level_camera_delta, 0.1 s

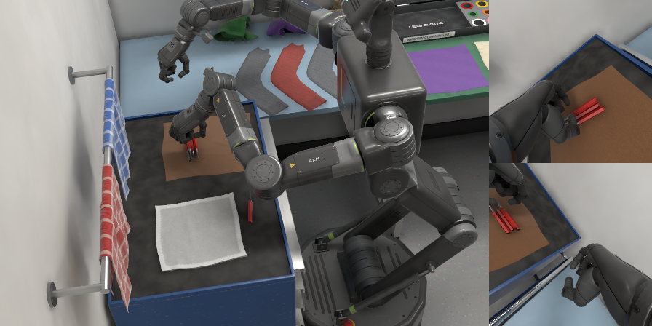R -293 1244 1585, 0 100 0, -84 0 -54, 8, tips 18 30 107, 18 64 108, 7 43 74, -9 40 65, -21 39 59. L -241 1284 1350, 0 100 -1, 98 0 18, 12, tips 17 -28 107, 18 -66 108, 7 -44 74, -10 -40 66, -21 -39 60. Base. Camera 2286, -4 72 70, 100 6 0

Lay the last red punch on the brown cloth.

R500500500500500500499t500500500i500501500m500500500r500500500l500500500 L520495470501503500499t500500500i500500500m500500500r500500500l501501499 B500500500
